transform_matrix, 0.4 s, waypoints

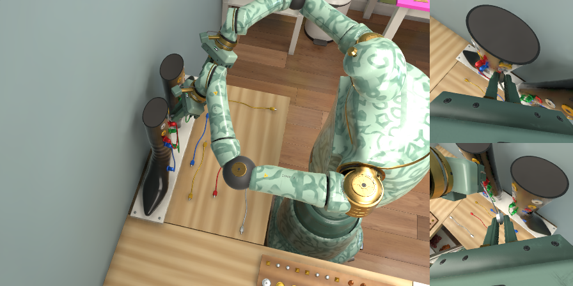R 555 -106 348, 37 44 -82, 77 -64 0, 12. L 618 41 307, 54 23 -81, 39 -92 0, 14. Base. Camera 348 730 1459, 9 -47 -88, -97 -22 2
right matrix: 0.525 0.766 0.371 0.555 0.624 -0.643 0.444 -0.106 0.579 -0.002 -0.815 0.348; gripper: 0.012
left matrix: 0.748 0.387 0.540 0.618 0.314 -0.922 0.226 0.041 0.585 0.001 -0.811 0.307; gripper: 0.014
base: 0.000 0.000 0.000

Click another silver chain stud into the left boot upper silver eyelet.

right matrix: 0.526 0.766 0.370 0.556 0.624 -0.643 0.444 -0.105 0.578 -0.003 -0.816 0.348; gripper: 0.000
left matrix: 0.739 0.387 0.552 0.612 0.310 -0.922 0.232 0.038 0.599 0.000 -0.801 0.306; gripper: 0.029
